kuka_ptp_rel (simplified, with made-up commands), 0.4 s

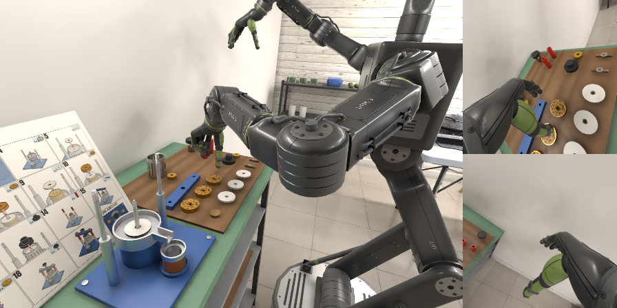R joints 118 43 -84 87 -96 89 -137, 548 -221 415, 0 0 -100, 100 0 0, 96, tips 15 -12 123, 21 106 124, 4 106 125, -13 107 122, -28 104 102. L joints 59 59 -63 110 70 -59 10, 485 209 100, -1 0 -100, -79 62 1, 72, tips 15 -3 124, 24 -90 126, 6 -90 125, -9 -40 66, -21 -39 60. Torso joints 454. Base. Camera 193 816 416, 32 -85 -41, -93 -37 4

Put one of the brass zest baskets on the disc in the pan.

R: PTP_REL {A1 0.01, A2 0.06, A3 0.01, A4 0.06, A5 0.01, A6 0.00, A7 0.01}
L: PTP_REL {A1 -4.48, A2 -2.70, A3 -2.02, A4 -2.17, A5 -4.82, A6 4.74, A7 -0.37}
L: GRIP(71.7)
